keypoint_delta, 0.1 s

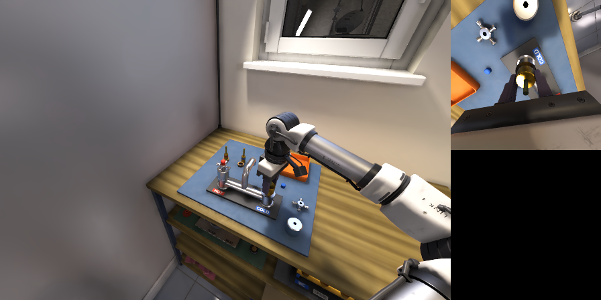R 148 426 392, 0 100 0, -71 0 -71, 35. Base. Camera 525, 0 58 82, 100 0 0

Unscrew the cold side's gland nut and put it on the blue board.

R502497499487500499514500502 B500500500
